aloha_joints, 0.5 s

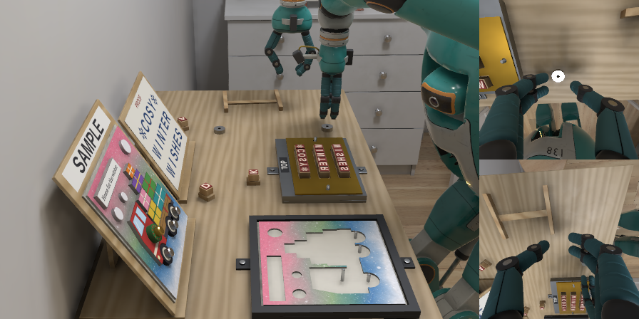R joints 110 88 -69 127 106 -90 -103, 401 -240 954, 1 0 -100, -98 20 -1, 29, tips 0 -24 146, 12 22 146, -12 22 146. L joints 139 25 -94 103 -69 69 -6, 349 -108 904, 0 -1 -100, -29 -96 1, 33, tips 0 26 145, 12 -24 147, -12 -24 147. Torso joints 398. Base. Camera 759 965 1408, -17 -86 -49, -98 20 -1
[2.421, 0.438, -1.636, 1.798, -1.207, 1.199, -0.106, 0.26, 0.000, 0.026, 0.145, 0.012, -0.024, 0.147, -0.012, -0.024, 0.147, 1.916, 1.529, -1.198, 2.222, 1.851, -1.576, -1.793, 0.23, 0.000, -0.024, 0.146, 0.012, 0.022, 0.146, -0.012, 0.022, 0.146, 0.398, 0.000, 0.000, 0.000]

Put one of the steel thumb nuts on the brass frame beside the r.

[2.373, 0.408, -1.680, 1.804, -1.272, 1.150, -0.079, 0.26, 0.000, 0.026, 0.146, 0.012, -0.024, 0.147, -0.012, -0.024, 0.147, 1.917, 1.529, -1.198, 2.222, 1.851, -1.576, -1.792, 0.23, 0.000, -0.024, 0.146, 0.012, 0.023, 0.146, -0.012, 0.023, 0.146, 0.398, 0.000, 0.000, 0.000]
